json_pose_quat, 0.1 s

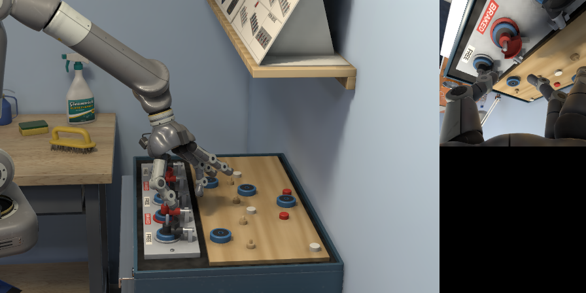R 490 -176 94, 18 -31 -93, 95 31 8, 60, tips 0 -43 175, 30 123 158, 0 41 178, -30 124 157. Base. Camera -168 -1582 799, 44 83 -35, 89 -46 2
{"arm": {"position": [0.490, -0.176, 0.094], "rotation": [0.169, 0.582, 0.792, -0.075], "gripper": 0.060, "thumb": [0.000, -0.043, 0.175], "index": [0.030, 0.123, 0.158], "middle": [0.000, 0.041, 0.178], "ring": [-0.030, 0.124, 0.157]}, "base": [0.000, 0.000, 0.000]}

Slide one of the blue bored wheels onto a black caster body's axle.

{"arm": {"position": [0.498, -0.196, 0.094], "rotation": [0.180, 0.517, 0.834, -0.067], "gripper": 0.061, "index": [0.030, 0.124, 0.158], "ring": [-0.030, 0.125, 0.157]}}
